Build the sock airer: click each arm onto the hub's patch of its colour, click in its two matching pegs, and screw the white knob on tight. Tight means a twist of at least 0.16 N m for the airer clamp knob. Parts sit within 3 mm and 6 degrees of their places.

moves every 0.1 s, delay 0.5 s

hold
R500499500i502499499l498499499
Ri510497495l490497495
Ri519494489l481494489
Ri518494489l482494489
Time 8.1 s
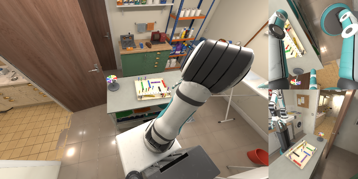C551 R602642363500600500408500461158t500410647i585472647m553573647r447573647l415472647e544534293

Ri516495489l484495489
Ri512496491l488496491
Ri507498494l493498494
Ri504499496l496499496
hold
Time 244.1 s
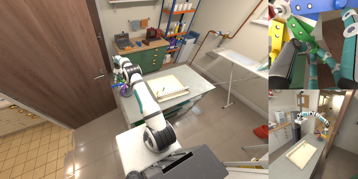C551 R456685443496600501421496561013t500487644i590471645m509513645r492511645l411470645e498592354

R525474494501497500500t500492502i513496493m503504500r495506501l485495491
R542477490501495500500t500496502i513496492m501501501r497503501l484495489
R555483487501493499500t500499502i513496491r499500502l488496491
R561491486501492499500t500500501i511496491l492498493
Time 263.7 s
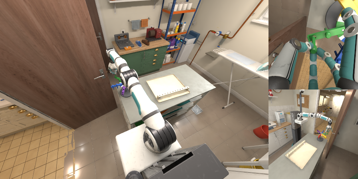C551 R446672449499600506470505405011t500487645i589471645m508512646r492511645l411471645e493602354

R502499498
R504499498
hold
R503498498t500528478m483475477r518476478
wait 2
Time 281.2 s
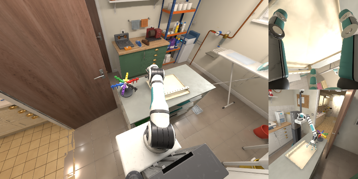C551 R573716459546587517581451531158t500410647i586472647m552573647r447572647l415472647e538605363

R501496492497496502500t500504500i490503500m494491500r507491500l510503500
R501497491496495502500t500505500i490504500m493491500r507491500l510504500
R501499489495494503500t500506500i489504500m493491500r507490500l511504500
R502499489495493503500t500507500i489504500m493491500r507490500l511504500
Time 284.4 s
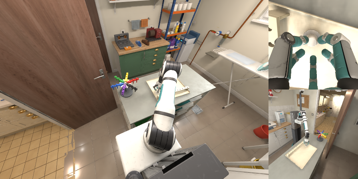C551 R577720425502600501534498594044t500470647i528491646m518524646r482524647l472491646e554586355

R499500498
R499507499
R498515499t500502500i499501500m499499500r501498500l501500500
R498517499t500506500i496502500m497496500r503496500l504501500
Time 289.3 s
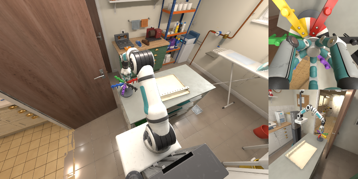C551 R479673427500600500501500400026t500480646i520493646m513517646r488517646l480494645e509564341

hold
hold
R503499500
hold
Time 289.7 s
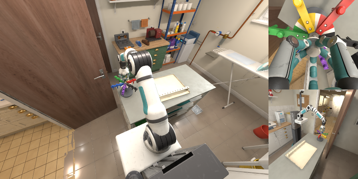C551 R475673427500600500514500401026t500480646i520493646m513517646r488517646l480494645e507565341

hold
hold
R501507499500500499500
R501516499500500498500
R501519499i485507492m490485491l513504494
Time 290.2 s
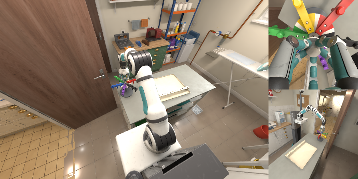C551 R475673427500600500514500401026t500480646i520493646m513517646r488517646l480494645e508565341

R501516499500500499500
R501511499
R501507499
R502503499
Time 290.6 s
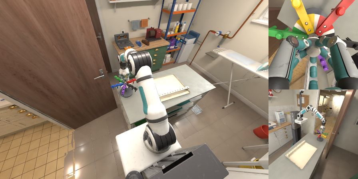C551 R475676427501600500514500401026t500480646i520493646m513517646r488517646l480494645e507566342

hold
hold
hold
R501500499500501500500
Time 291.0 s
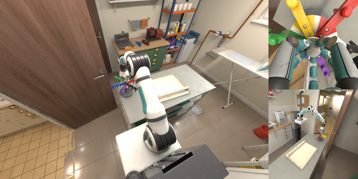C551 R475682427502600500514500401026t500480646i520494646m513517646r488517646l480494645e506569344

R501500499500503500500
R501500499500504501500
R502500499500507501500
R502500499500513501500
R502500499500522500500
R502500499501531500500
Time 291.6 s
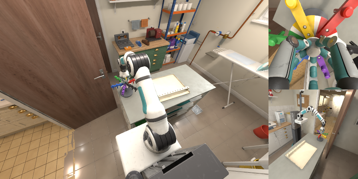C551 R475683427502600500513500401026t500480646i520494646m513517646r488517646l480494645e506569344

R501500499501540501500
R501500499500548501500
R502500499500552501500
R501500499501553500500
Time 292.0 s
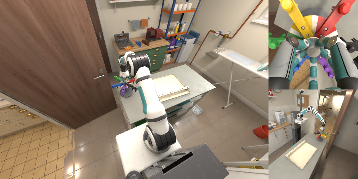C551 R475683427501600500502500400026t500480646i520494646m513517646r488517646l480494645e506569344

R501500499500553500500
R501500499500552501500
R501500499500552501500
R501500499500553500500i485507491m489486491r511487491l513502493
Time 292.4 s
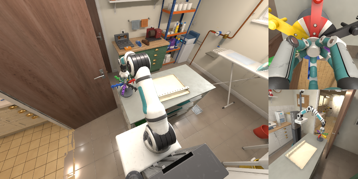C551 R475683427501600500447500415026t500480646i520493646m513517646r488517646l480494646e506569344

R501500499500553500500
R501500499501552500500
R501500499501552500500
R501500499500552500500
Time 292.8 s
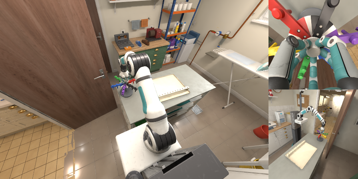C551 R475683427500600500402500478026t500480646i520493646m513517646r488517646l480494646e506569344

R501500499500552500500
R501500499500552500500
R501500499500552500500
R501500499500553500500
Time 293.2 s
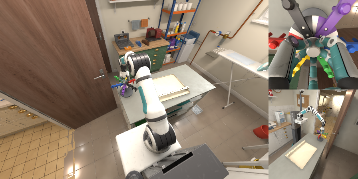C551 R475683427500600500416500554026t500480646i520494646m512518646r488517646l480494645e506569344

R501500499500553500500
R501500499500552500500
R502500499500552500500
R502500499500552500500
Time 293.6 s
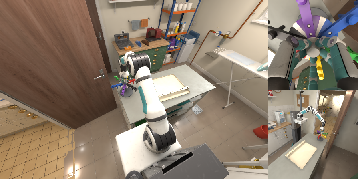C551 R475683427500600500479500598026t500480646i520494645m512518646r488517646l480494645e506569344

R501500499500552500500
R501500499500552500500
R502500499500552500500
R502500499500553500500
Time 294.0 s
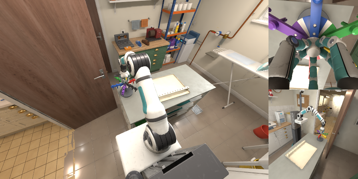C551 R475683427500600500555500584026t500480646i520494646m512518646r488517646l480494645e506569344

R502500499500553500500m490485491
R502500499500551500500
R502500499500544500500
R502500499500535500500t500509495i488506493m492488493r509490493l509502495
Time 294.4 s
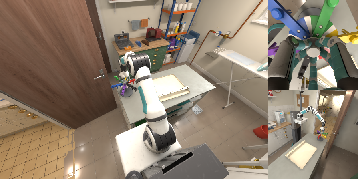C551 R475683427500600500598500521026t500480646i520494646m512518646r488517646l480494645e506569344

R502500499500525500500t500503499i496502498m497496498r503497498l503501499
R502500499500516500500t500499500i501500500m500501500r500501500l499500500
hold
R501500499500499500500i501500500m500501500r500501500
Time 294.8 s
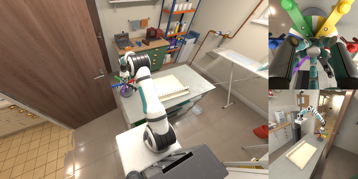C551 R475683427500600500584500446026t500480646i520494646m512517646r488517646l480494645e507569344

R501500499500492500500t500499500m501501500r500501500l499500500
R502500499500487500500t500497500i503500500m502502500r498502500l497499500
R502500499500478500500t500494500i506499500m504505500r496505500l494498500
R501500499500469500500t500493500i505499500m503504500r496506500l494498500
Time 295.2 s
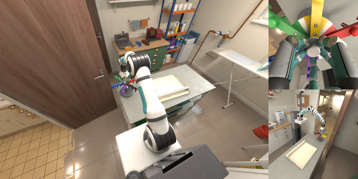C551 R475683427500600500556500417028t500478646i521493646m513518646r487518646l479493646e506569344

R501500499500459501500t500493501r496506501
R501499500500451501500t500497501i502498501m501501501r497505501l497499501
R501499500500448500500t500500501r499502501l499500501
R501499499500448500500t500501500r501499500
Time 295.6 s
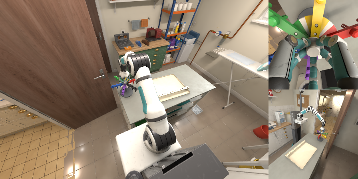C551 R475683427500600500563500422031t500477646i522493646m514519646r486519646l477493646e506569344

R501499499500448500500l501500500
R501499499500448500500
R501499499500448500500
R501499500500448500500
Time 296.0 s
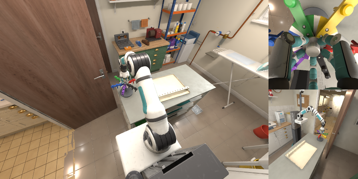C551 R476683427500600500595500470044t500470647i527492646m517523646r482525647l472491646e507569344

R501499500500448500500
R501499499500447500500
R501499499500447500500
R501499499500448500500
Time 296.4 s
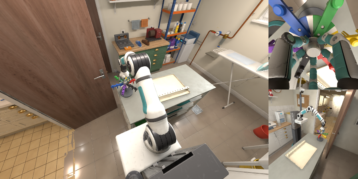C551 R475683427500600500589500546043t500471647i528491647m517524647r483524647l472491647e506569344

R501499499500448500500
R501499499500448500500
R502499499500448500500
R502499499500448500500
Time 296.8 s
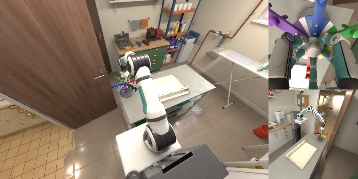C551 R475683427500600500529500596043t500471647i528491647m517524647r483524647l472491647e506569344

R501499499500448500500
R501499500500448500500
R501499500500448500500
R501499499500448500500
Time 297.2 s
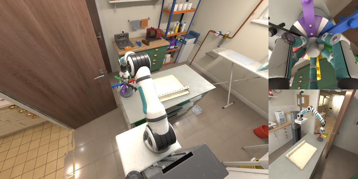C551 R475683427500600501453500588043t500471647i528491647m517524647r483524647l472491647e506569344

R501499499500448500500
R501499499500448500500
R501499499500447500500
R501499499500447500500
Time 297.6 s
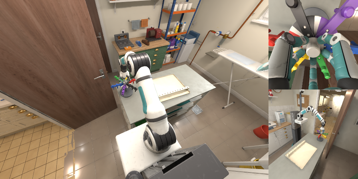C551 R475683427500600500404500529043t500471647i528491647m517524647r483524647l472491647e507569344

R501499500500448500500
R501499500500450500500t500502500i498501500m499498500r501499500l501501500
R501499499500456500500t500505500i495502500m497495500r503496500l505502500
R501499499500464500500t500505500
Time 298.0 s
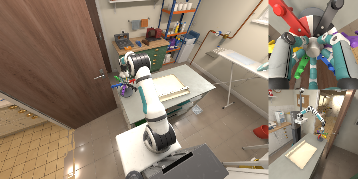C551 R475683427500600500412500452043t500471647i528491647m517524647r483524647l472491647e507569344

R502499499501475501500t500505500i495502500m500499500r503496500l501500500
R502500499500484501500t500501500i498501499m498497499r500499500l502501499
R501500500500492500500t500505498i491503496m494491496r505494497l509503496
R501500499t500510495i485505492m490486492r509488493l516506493
